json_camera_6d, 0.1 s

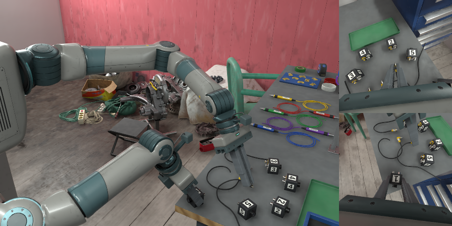R 73 249 979, 41 64 64, 54 40 -74, 39. L 240 209 1005, 35 93 9, -72 32 -62, 9. Camera 705, 1 -88 -47
{"right": {"position": [0.073, 0.249, 0.979], "rotation": [0.734, -0.654, 0.184, 0.540, 0.397, -0.742], "gripper": 0.039}, "left": {"position": [0.240, 0.209, 1.005], "rotation": [0.603, -0.150, -0.783, -0.719, 0.324, -0.615], "gripper": 0.009}}

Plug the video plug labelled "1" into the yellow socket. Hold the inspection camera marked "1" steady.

{"right": {"position": [0.073, 0.249, 0.979], "rotation": [0.733, -0.654, 0.184, 0.540, 0.397, -0.742], "gripper": 0.029}, "left": {"position": [0.232, 0.192, 1.001], "rotation": [0.468, -0.100, -0.878, -0.843, 0.248, -0.477], "gripper": 0.000}}
